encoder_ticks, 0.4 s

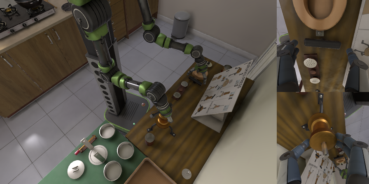R joints 14 -5 118 -2 -77 -154, 472 -286 1059, 4 25 -97, -82 56 11, 65, tips 0 -42 146, 12 40 147, -12 42 146. L joints -2 10 79 15 -51 157, 593 177 933, 0 0 -100, 94 -35 0, 126, tips 0 74 145, 12 -73 147, -12 -73 147. Torso joints 823. Base. Camera 516 -705 1901, -25 50 -83, 91 41 -3
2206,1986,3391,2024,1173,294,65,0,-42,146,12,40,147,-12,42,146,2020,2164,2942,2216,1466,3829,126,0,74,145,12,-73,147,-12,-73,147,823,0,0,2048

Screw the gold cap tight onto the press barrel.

2081,1995,3381,1664,942,953,47,0,-21,141,12,25,145,-12,26,144,2021,2164,2942,2217,1466,3829,126,0,74,145,12,-72,147,-12,-72,146,823,0,0,2048
